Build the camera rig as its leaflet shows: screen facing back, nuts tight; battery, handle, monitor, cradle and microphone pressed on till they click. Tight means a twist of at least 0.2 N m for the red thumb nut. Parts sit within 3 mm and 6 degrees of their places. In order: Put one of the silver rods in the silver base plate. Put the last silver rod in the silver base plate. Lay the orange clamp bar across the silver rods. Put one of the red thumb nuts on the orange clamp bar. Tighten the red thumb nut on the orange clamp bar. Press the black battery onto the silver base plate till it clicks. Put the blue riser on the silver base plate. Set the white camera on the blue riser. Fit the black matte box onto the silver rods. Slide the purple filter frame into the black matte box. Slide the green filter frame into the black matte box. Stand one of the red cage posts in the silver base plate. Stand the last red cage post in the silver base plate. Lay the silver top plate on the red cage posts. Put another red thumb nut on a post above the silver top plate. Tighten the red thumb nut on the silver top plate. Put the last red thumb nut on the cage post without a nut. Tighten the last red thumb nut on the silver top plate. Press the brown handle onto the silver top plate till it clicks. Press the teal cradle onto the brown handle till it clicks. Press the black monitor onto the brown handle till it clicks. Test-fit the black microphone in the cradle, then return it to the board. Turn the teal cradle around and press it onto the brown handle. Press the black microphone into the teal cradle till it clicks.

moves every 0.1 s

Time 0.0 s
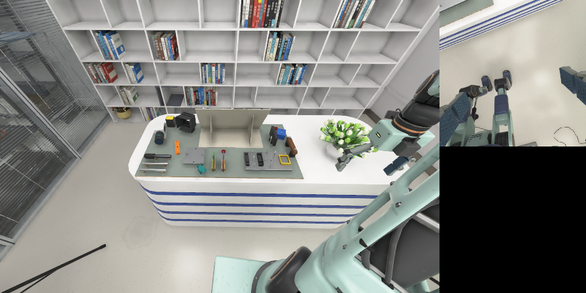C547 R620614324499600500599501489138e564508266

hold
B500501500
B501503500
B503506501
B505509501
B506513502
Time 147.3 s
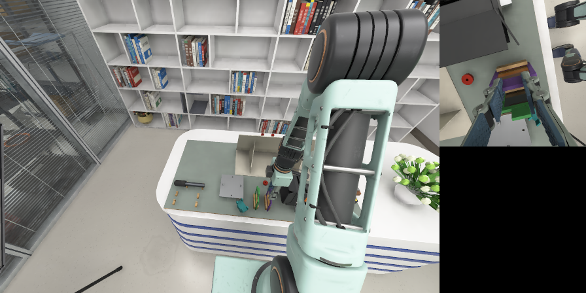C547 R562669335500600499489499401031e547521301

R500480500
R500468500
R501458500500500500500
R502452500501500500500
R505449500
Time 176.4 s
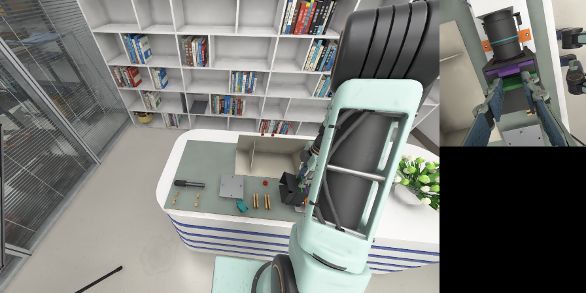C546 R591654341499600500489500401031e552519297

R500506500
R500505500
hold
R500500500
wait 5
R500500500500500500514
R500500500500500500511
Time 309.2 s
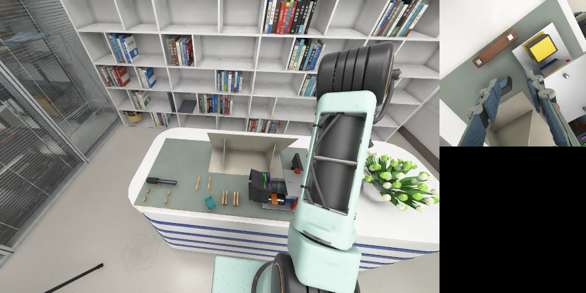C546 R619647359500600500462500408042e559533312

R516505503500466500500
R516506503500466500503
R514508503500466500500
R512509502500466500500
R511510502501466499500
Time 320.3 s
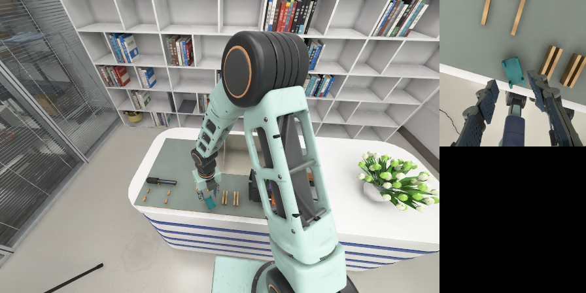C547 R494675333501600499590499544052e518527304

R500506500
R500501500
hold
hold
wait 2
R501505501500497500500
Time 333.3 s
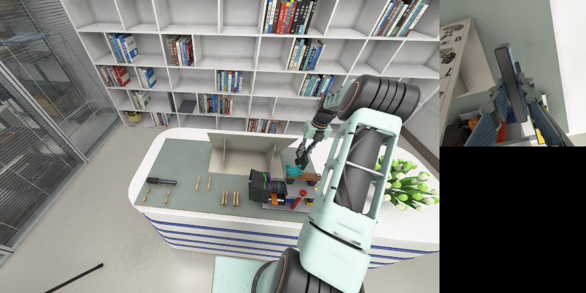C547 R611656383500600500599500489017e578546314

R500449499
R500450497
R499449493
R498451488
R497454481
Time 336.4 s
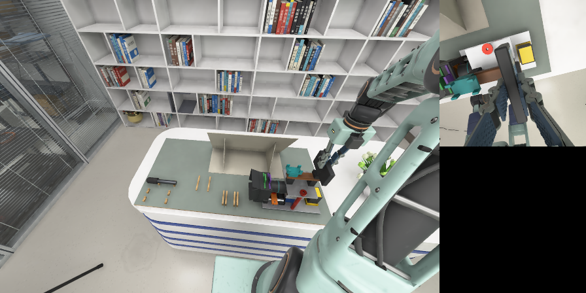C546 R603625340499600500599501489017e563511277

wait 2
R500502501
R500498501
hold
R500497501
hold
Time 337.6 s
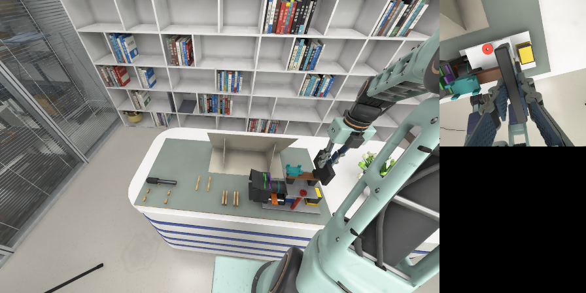C547 R603624340499600500599501489017e562511276

R500488500
R500489500
R500493500
hold
R500498500
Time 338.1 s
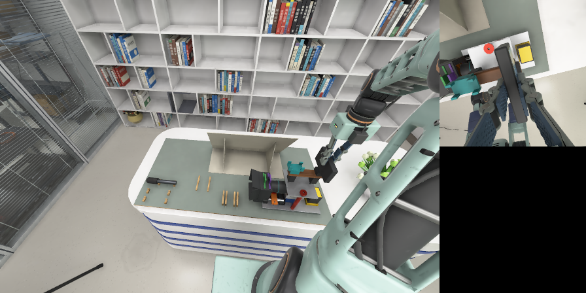C547 R603620340499600500599501489017e561510275

hold
hold
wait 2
R500501499
R500503499
R500504500
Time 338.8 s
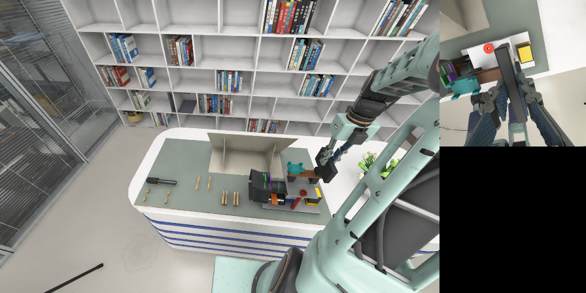C547 R603620340499600500599501489017e561510275

R500504500
R500505500
R500505499
R500505500
R500504500
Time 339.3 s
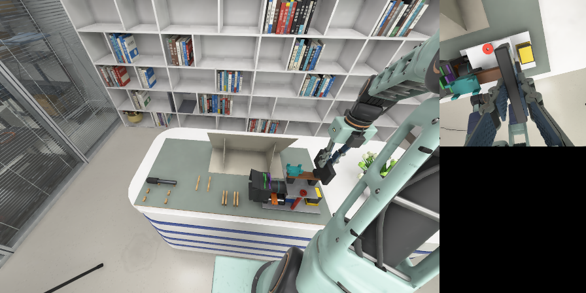C547 R603624340499600500599501489017e562511276

R500504500
R500504500
R500505500
hold
hold
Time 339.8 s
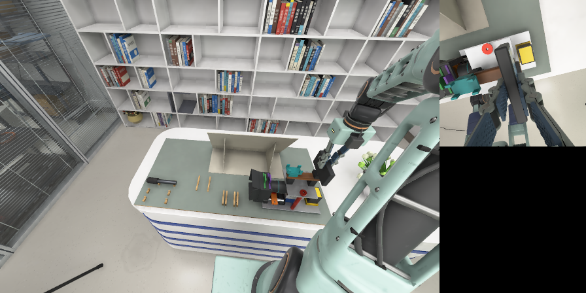C546 R603625340499600500599501489017e563511277

R500501500
R500498500
R500497500
hold
hold
R500498500500500500515
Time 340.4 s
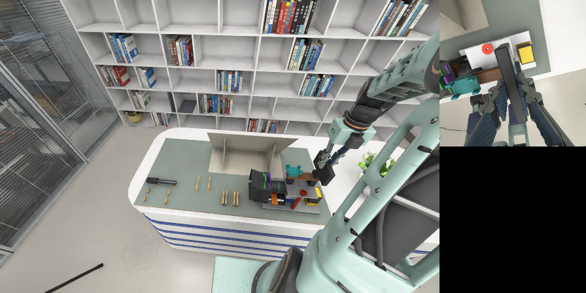C547 R603624340499600500599501489018e562511276

R500498500500500500511
hold
hold
R500496500
R500487500
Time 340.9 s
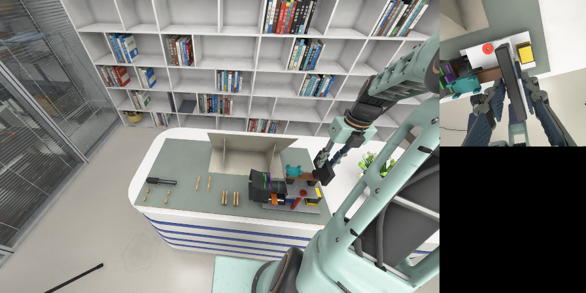C547 R603623340499600500599501489028e562511276

R500477500
R500468500
R490471501500506500500
R472482504500515500500
R457497506500518500500
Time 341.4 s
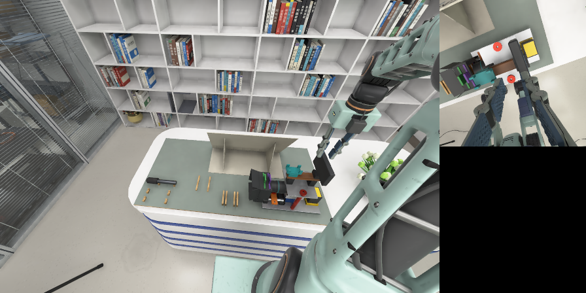C546 R595610341499600500597501475028e556508271

R451509506499515500500
R451515506499511501500
R450517507500509501500
R450518507500509500500
R450519507500511500500
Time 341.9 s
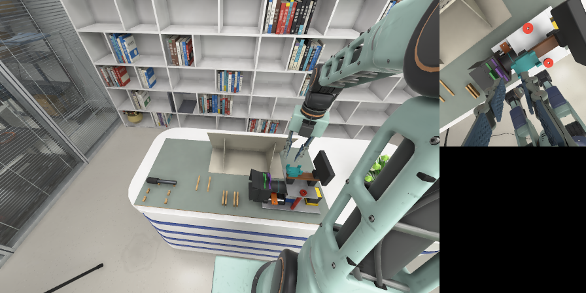C546 R568619345500600499590500455028e550507271

R451520507500512501503
R451519507501512501500e496503509
R451518507501512501500
R451519506500512501500
R451519507500512500500
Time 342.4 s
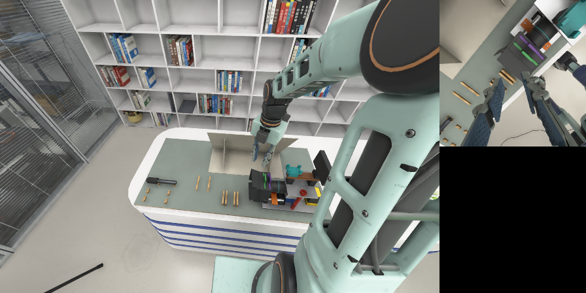C546 R541629348499600499577500436031e546508277

R451519507500512500500
R451519507501512501500
R452519506501512501500
R451519506500512501500
R451519507500512500500
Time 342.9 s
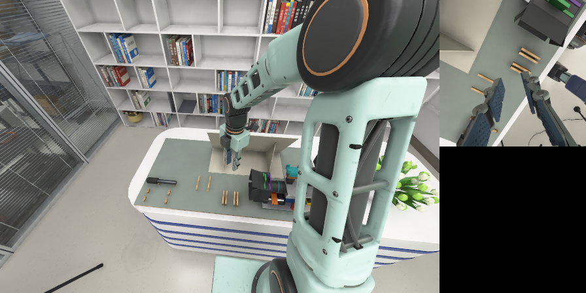C546 R515640352500600499560499420031e538513288

R450519507501512500500
R451519506501512501500
R452519506501512501503
R451519507500512501503
R450519507500512501500
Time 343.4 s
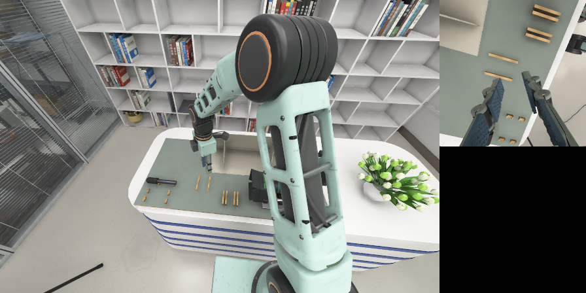C546 R488650356500600499540499409034e523522299

R451520507501512500500
R451519506501512500500
R452518506501512501500e472523512
R452519506501510501500
R451520506501509501500
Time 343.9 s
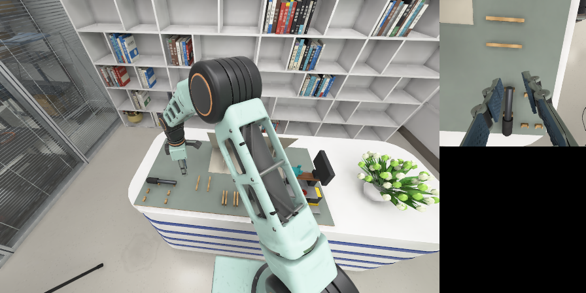C547 R461661360500600499520499402034e506535307

R450521506501509501500
R452522507501509500500
R454524507501510500500
R458525506501512501500
R469522504501513501500
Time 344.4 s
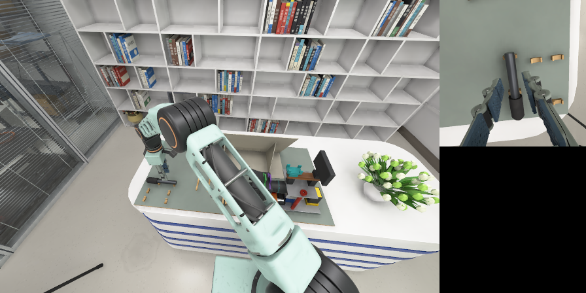C547 R437674363501600499500499400034e488555310

R481519502501512501500
R491513502501508501500
hold
R500500500500501501500
hold
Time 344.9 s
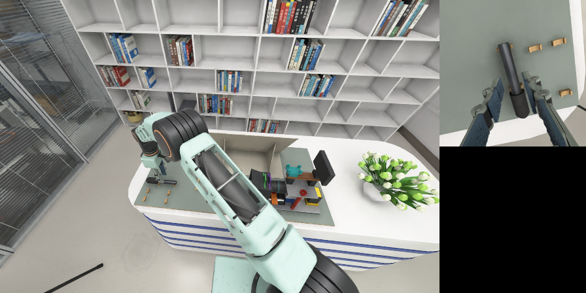C546 R433678364500600499489499401034e484561310

hold
R500506500
R501513500
R501518501
R500518501
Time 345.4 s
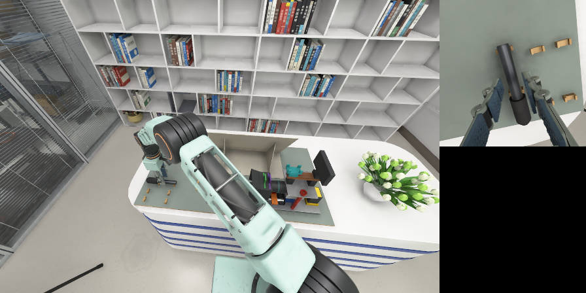C547 R433684364500600499490499401034e483564311

R500517500
R500514500
R500507500
R500502500
hold
R500500500500500500474
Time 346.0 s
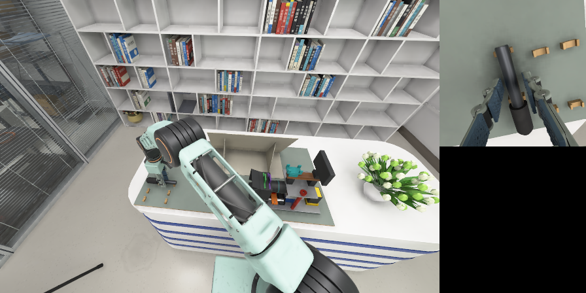C546 R433689364500600499490499401034e482568312

hold
hold
hold
hold
hold
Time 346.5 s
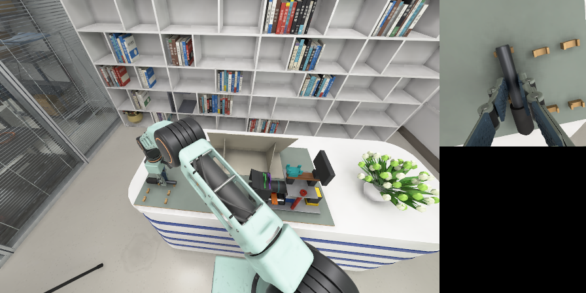C547 R433689364500600500489500401020e482568312

hold
hold
R500490500
R502478500
R509465499e512471497
R518459498e518462496
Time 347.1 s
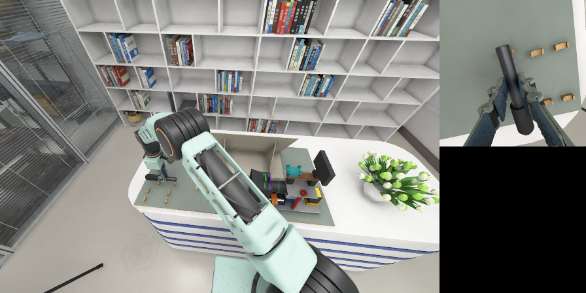C547 R436678363500600500490500401020e485561310

R528458497
R537464495
R544469494
R548473493
R550477493
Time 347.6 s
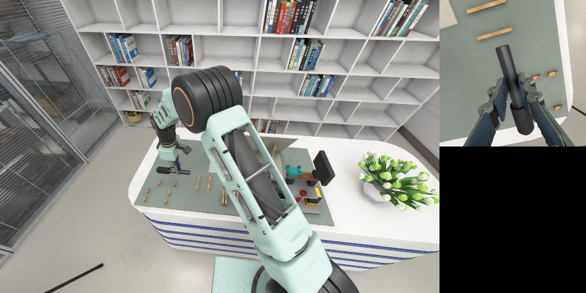C547 R458660360499600500489500401020e499539306

R551479494
R551481494
R552481493
R551481492
R550482493
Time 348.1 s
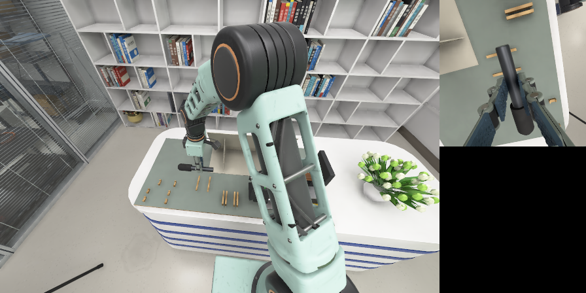C547 R486650356499600500489500401020e515523298

R550482494
R550482493e529484484
R552481493
R551481493
R550481493
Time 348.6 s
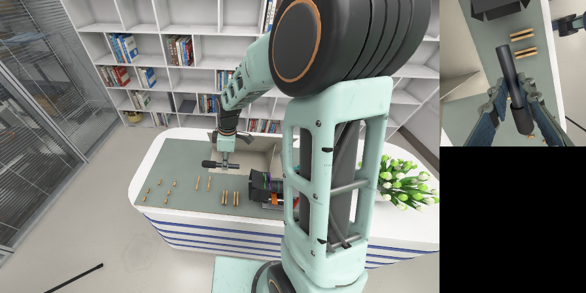C547 R514639352499600500489500401020e530514288

R551481493
R550482493
R550482493
R551482493
R551481493
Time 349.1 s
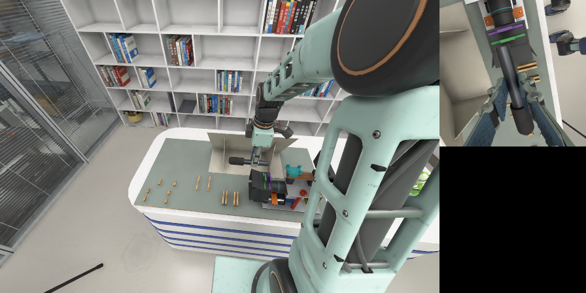C546 R542629348499600500489500401020e540508277

R550482493
R551483493
R552484493
R552486493
R548493494
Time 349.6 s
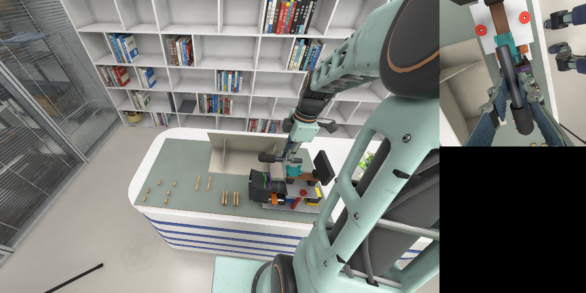C546 R569620344499600500490500401020e546507272

R543501494
R527510496
R509516499
R500512500
hold
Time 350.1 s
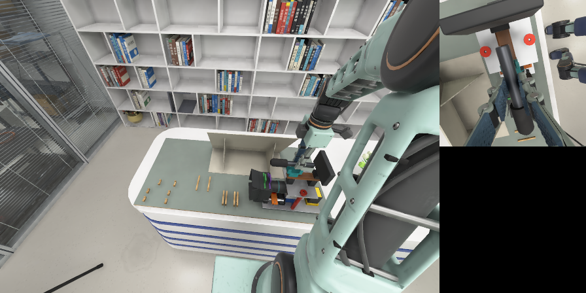C547 R579625342499600500489500401020e549508275

hold
hold
R500500500
R500502500
R500504500
R500505500
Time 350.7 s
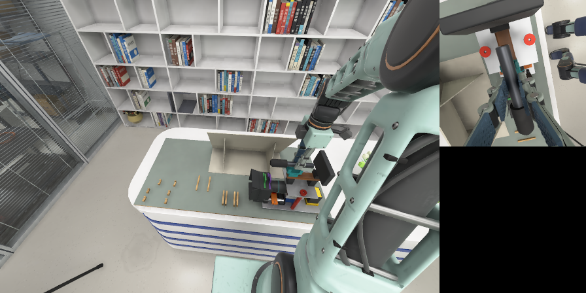C547 R579626342499600500489500401020e549508276

R500506500
R500506500
R500505500
R500505500
R500505500
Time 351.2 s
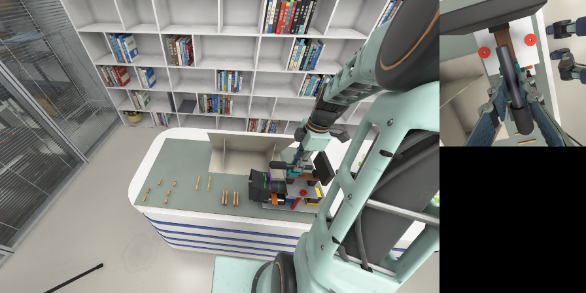C547 R579629342499600500489500401020e549509278

R500505500
R500505500
R500506500
R500506500
R500505500
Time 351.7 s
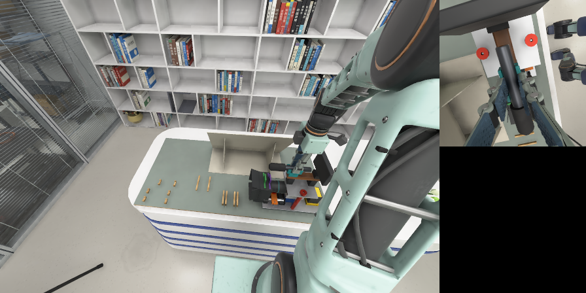C546 R579632342499600500489500401020e550510279

R500505500
hold
hold
R500501500
R500498500500500500500
hold
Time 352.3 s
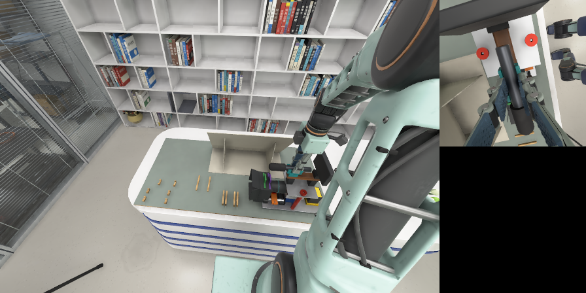C547 R579632342499600500489500401020e550509279

R500498500
hold
hold
R500493500
R500488500
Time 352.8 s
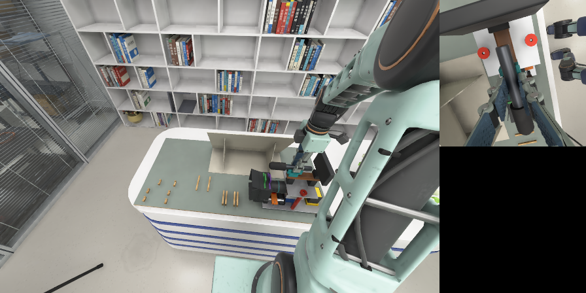C547 R579630342499600500489500401020e549509278

R499486500
R499488500
R500492500
hold
hold
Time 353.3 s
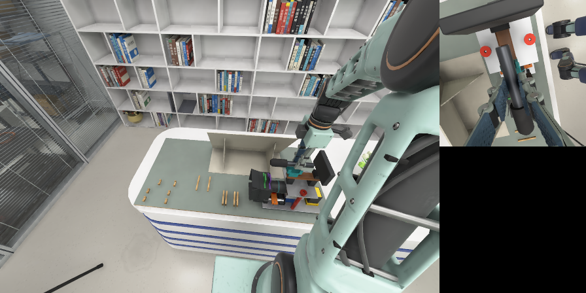C547 R579626342499600500489500401020e549508275

hold
hold
R500502500
R500504500
R500505500
R500505501
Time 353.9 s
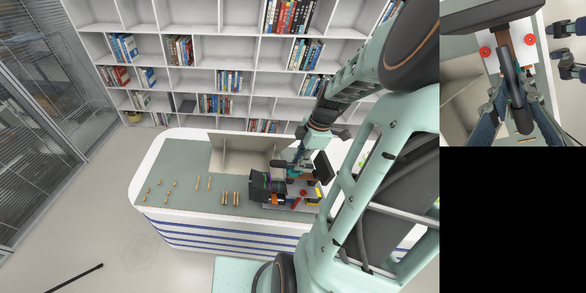C547 R579628343499600500489500401020e549508276

R500505500
R499505500
R499505500
R500506500
R500506500
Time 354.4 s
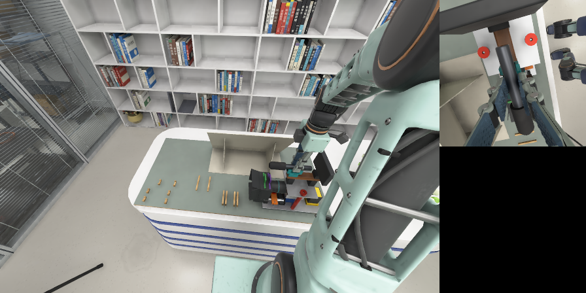C547 R579631343499600500489500401020e549509278

R500505500
R500505500
R500505500
R500505500
R500506500
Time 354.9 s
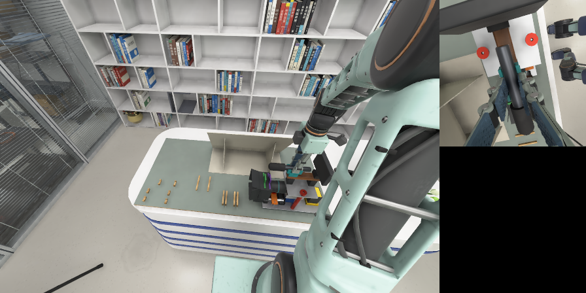C546 R579632343499600500489500401020e550510280

hold
hold
R500502500
R500499500500500500500
R500498500
hold
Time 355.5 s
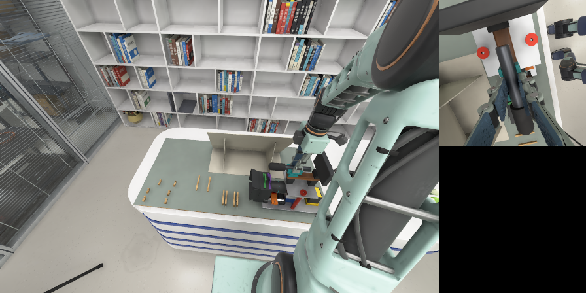C547 R579632343499600500489500401020e550509279

hold
hold
R500490500
R498480500
R489471501
R477469503
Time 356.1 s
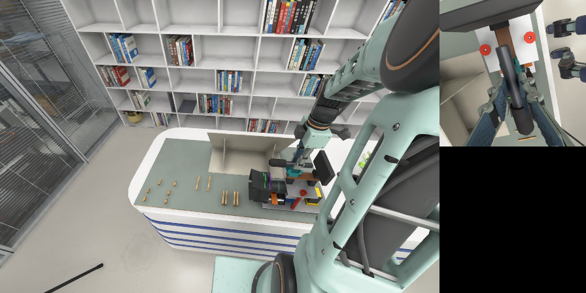C547 R576624343499600501489501401020e548508274

R462483505
R452500507
R449511508
R449516508
R451519507
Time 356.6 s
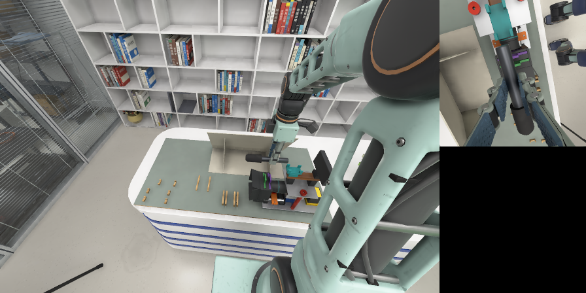C546 R552624346500600500489500401020e542507273

R451521507
R450522507
R450521507
R452521507
R452521507
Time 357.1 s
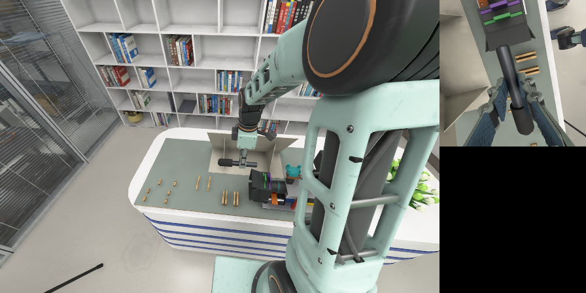C546 R525636350500600500489500401020e535511283

R451521507
R450521506
R452521506
R452521507e480516521
R451521507
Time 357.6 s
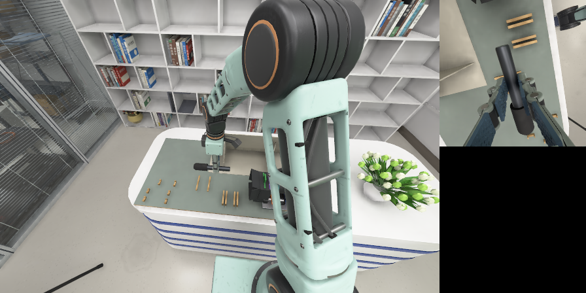C546 R499647354500600500489500401020e523519295

R451521507
R451521507
R451522507
R452522507
R451521507
